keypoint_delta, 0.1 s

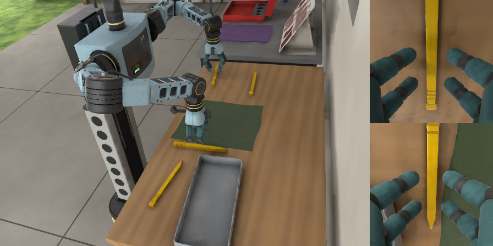R -33 738 837, 0 100 0, 28 0 96, 23, tips 19 -20 131, 19 19 131, -19 19 131, -19 -19 131. L 66 749 1356, 0 100 0, 98 0 -20, 30, tips 19 23 131, 19 -23 131, -19 -23 131, -19 23 131. Base. Camera 797, -7 62 78, 99 11 0

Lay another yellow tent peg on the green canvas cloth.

R502519500499500494503500503t500500500i500500500m500500500r500500500 L501517504505501499496501501t500500499i500500500m500500500r500500500 B500500500
